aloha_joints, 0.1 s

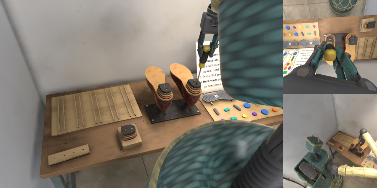R joints 128 69 76 119 -69 -102 79, 570 -356 393, 0 -1 -100, 47 88 -1, 30. Torso joints 639. Base. Camera 2 204 822, 66 -32 -67, -41 -91 3
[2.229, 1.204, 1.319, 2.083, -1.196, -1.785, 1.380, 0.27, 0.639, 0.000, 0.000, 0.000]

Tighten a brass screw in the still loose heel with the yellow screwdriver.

[2.259, 1.204, 1.279, 2.082, -1.188, -1.769, 1.817, 0.00, 0.639, 0.000, 0.000, 0.000]
